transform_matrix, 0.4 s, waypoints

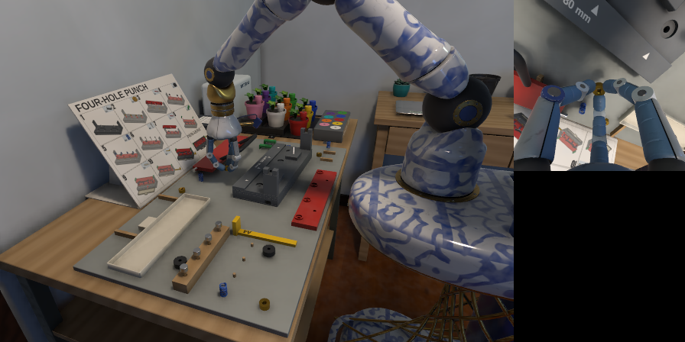R 567 -23 70, 0 0 -100, -4 100 0, 12, tips 0 -15 146, 12 7 146, -12 7 146. Base. Camera 203 693 453, 32 -83 -45, -94 -35 -3
matrix: -0.999 -0.039 -0.004 0.567 -0.039 0.999 -0.003 -0.023 0.004 -0.003 -1.000 0.070; gripper: 0.012; thumb: 0.000 -0.015 0.146; index: 0.012 0.007 0.146; middle: -0.012 0.007 0.146
base: 0.000 0.000 0.000

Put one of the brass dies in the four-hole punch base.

matrix: -0.978 -0.207 -0.008 0.489 -0.207 0.978 -0.003 -0.115 0.008 -0.001 -1.000 0.087; gripper: 0.001; thumb: 0.000 -0.004 0.141; index: -0.001 0.000 0.139; middle: 0.001 -0.001 0.139
